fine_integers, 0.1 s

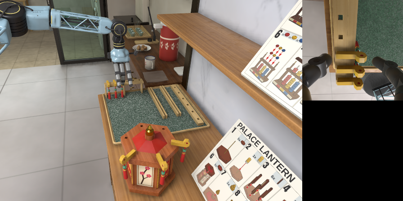R 848 93 923, -4 -6 -100, -47 -88 7, 76, tips 0 -51 176, 30 124 157, 0 48 178, -30 124 157. Base. Camera 174 -806 1533, 59 57 -57, 71 -70 3
84757,9318,92293,29838,-7456,-313,7640,0,-5125,17591,3034,12435,15702,0,4845,17809,-3034,12442,15662,0,0,0

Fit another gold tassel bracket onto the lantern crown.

84783,9243,90885,29946,-7483,-312,7596,0,-5135,17591,3034,12414,15698,0,4866,17810,-3034,12376,15727,-4,0,-4
